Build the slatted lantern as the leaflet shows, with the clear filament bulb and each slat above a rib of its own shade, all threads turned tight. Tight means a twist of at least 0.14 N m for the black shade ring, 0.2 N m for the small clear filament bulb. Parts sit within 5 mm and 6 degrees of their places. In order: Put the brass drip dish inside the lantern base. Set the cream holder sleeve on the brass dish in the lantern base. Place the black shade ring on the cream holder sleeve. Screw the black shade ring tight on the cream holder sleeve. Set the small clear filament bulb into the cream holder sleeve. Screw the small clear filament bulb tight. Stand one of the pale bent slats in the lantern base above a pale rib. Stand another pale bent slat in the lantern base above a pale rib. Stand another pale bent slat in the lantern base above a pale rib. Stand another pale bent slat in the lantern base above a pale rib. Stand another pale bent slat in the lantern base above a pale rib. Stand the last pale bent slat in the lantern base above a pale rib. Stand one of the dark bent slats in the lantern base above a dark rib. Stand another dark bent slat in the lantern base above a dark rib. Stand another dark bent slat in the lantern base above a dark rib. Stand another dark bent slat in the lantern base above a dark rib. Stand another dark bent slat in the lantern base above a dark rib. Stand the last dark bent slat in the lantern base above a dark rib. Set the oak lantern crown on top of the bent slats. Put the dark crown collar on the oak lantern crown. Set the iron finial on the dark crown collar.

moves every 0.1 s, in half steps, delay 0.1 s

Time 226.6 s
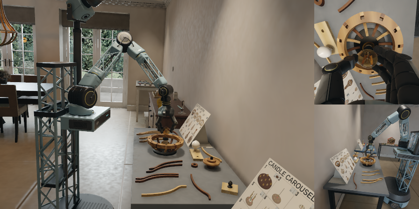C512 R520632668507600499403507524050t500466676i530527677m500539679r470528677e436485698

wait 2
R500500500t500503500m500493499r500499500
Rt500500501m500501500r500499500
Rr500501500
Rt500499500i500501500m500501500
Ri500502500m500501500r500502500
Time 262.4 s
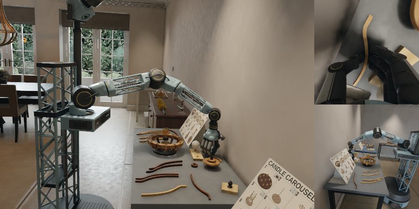C512 R598665653500600501416500446015t500480676i530518678m500518678r470518678e497544672

hold
hold
R500500500t500502500i500499500m500498500r500498500
R500502500t500505500i500495500m500495500r500495500
hold
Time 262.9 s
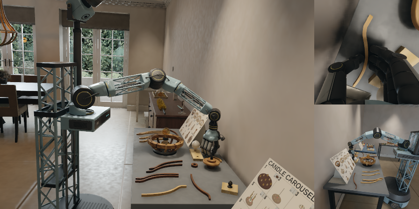C512 R598666653500600501416500446015t500480676i530518678m500518678r470518678e497545672

R500502500t500505500i500495500m500495500r500495500
Rt500505500i500495500m500495500r500495500
Rt500499500i500495500m500499500r500495500
R498504498t500499500i500495500r500495500
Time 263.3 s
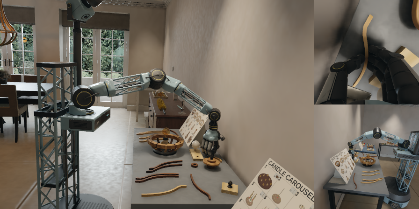C512 R599666653500600501416500446006t500484676i530512678m500514679r470512678e497545672

Rt500504498i500499499m500497498r500499499
R500502500t500509497i500499498m500495498r500499498
R500494500t500512495i500498498m500494498r500498498
R500482498i500496499r500496499
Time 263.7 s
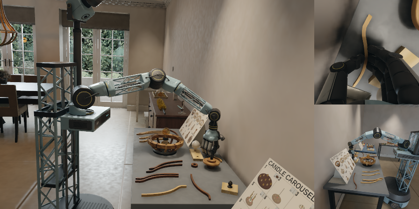C512 R599666653500600501416500446006t500484676i530511678m500512678r470510678e497544672

R500466496t500510496
R502452492500498500500
R503438472500492500500i500498499m500496499r500498499
R502426444500484500500t500504499r500498499
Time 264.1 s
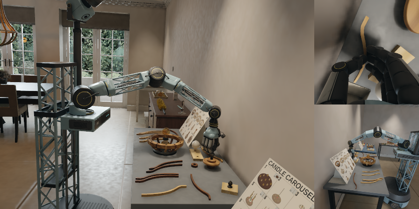C512 R599660653500600501416500446000t500491673i530507677m500510677r470507677e496541672

R499428414500476500500i500499499
R495438394500472500500t500504499e502456446
R488454382500470502500t500505498i500499500m500495498e504462438
R480464377500468502500e504464436
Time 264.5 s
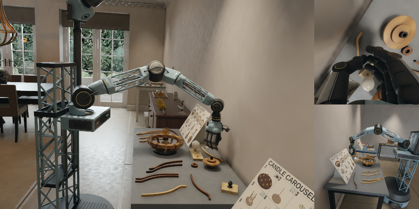C512 R599645636500600501425501434000t500491674i530506676m500511678r470505676e496530663

R479476395500472500500t500499500i500502501m500497499r500502501e500468446
R486490442500484500500t500498501i500503501m500498499r500503501
Rm500498500
hold
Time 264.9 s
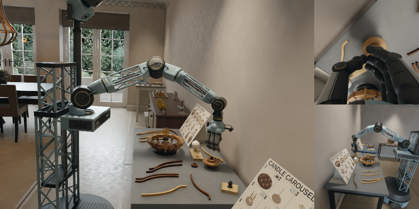C512 R595640616500600501439501421000t500490674i530507677m500511678r470507677e496524652

R500500502
Rt500504499i500499500m500496499r500498500
R500500500t500507497i500497499m500495498r500496499
Rm500495498
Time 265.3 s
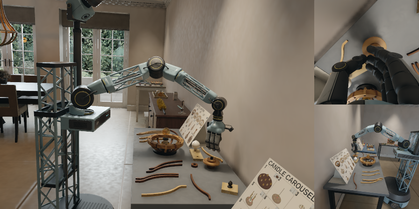C512 R595640616500600501439501421000t500490675i530508677m500510678r470508677e496524652

Rt500501500i500500501m500497499r500500501
Rt500499501m500498499r500502501
hold
R500494506t500499500i500502500r500502500
R500484514500504500500t500495500i500505500m500502499r500506500
R503478538500510500500t500491501i500509501m500506500r500510501
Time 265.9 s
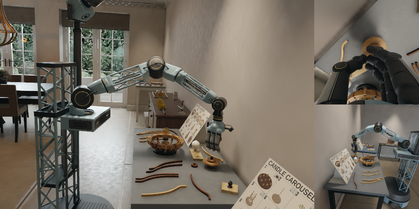C512 R595640616500600501439501421000t500490675i530508678m500511678r470507678e496524652

R506478570500520500500t500491501i500509501m500507500r500510501
R507496600500528500500i500506500
R508524616500534500500r500503500
R508552616500536500500t500498500
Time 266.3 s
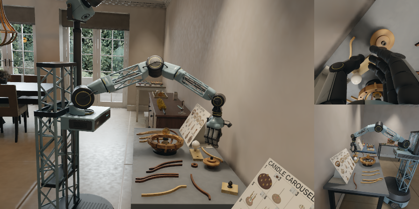C512 R596636630500600501429501430012t500482676i530517678m500517678r470517678e494523660

R507572606500534500500i500501500
R507572582500526500500
R504562554502518500500
R503544528502512500500
